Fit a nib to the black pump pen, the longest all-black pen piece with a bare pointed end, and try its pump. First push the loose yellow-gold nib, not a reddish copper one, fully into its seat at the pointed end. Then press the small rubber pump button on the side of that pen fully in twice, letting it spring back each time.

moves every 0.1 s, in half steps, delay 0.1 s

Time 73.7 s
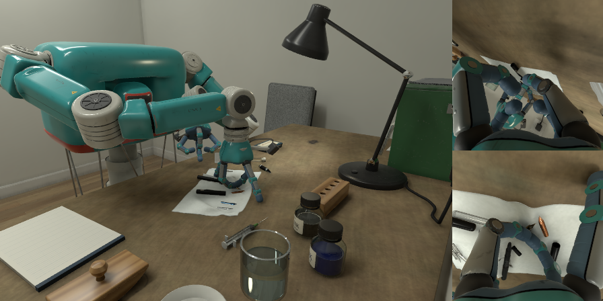C518 R507578415499600500419499441000t500497610i587500616m500504610r414500617e437529396 L483569449511570430489571569006t500500623i520500591m500481591r481500591e520564534

Rt500513489i498500501r504500503
Rt500513488i497500502m500479480r504500503
Ri495500503m500479479r505500503
Rt500514487m500478478r504500502
Rt500515486i496500502m500478477r503500502
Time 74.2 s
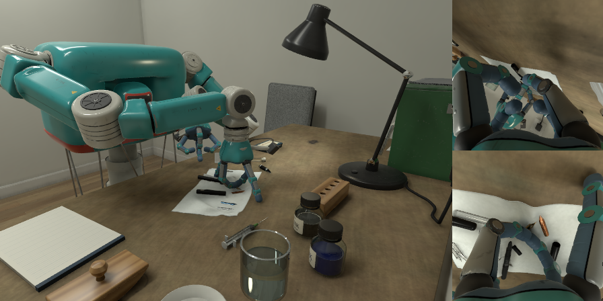C518 R507577415499600500419499441000t500497610i584500617m500504610r416500618e437529396 L483569449511570430489571569006t500500623i520500591m500481591r481500591e520564534

Rm500477476r504500502
Rt500515485i496500502m500476475r505500503
Rt500516484i495500503m500476474r504500502
Ri495500503m500475473r505500503
Ri495500503
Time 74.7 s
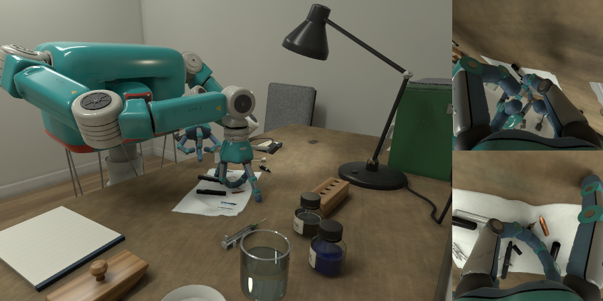C518 R507577415499600500419499441000t500497610i582500618m500504610r416500618e437529396 L483569449511570430489571569006t500500623i520500591m500481591r481500591e520564534

Ri496500502r506500503
Rm500475472r505500503
hold
Ri496500502r506500503
Ri495500502r505500503
